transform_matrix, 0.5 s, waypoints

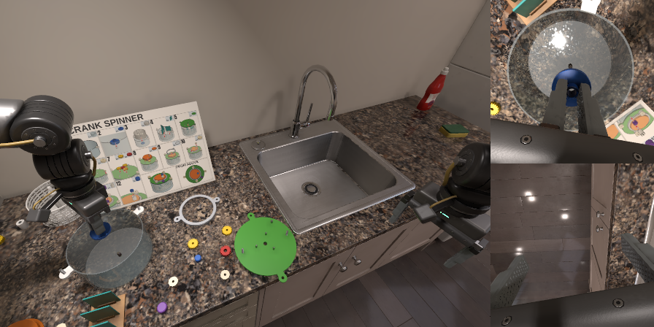R 430 -330 213, 0 0 -100, 76 65 0, 110. L 390 416 162, -13 6 -99, 42 91 0, 14. Base. Camera 131 11 674, 72 9 -69, 13 -99 0
right matrix: -0.648 0.762 -0.002 0.430 0.762 0.648 0.002 -0.330 0.003 0.000 -1.000 0.213; gripper: 0.110
left matrix: -0.897 0.424 -0.127 0.390 0.420 0.906 0.059 0.416 0.140 -0.001 -0.990 0.162; gripper: 0.014
base: 0.000 0.000 0.000

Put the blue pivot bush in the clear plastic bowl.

right matrix: -0.648 0.762 -0.003 0.430 0.762 0.648 0.002 -0.330 0.003 -0.001 -1.000 0.213
left matrix: -0.897 0.424 -0.128 0.391 0.420 0.906 0.059 0.418 0.141 -0.001 -0.990 0.091; gripper: 0.000
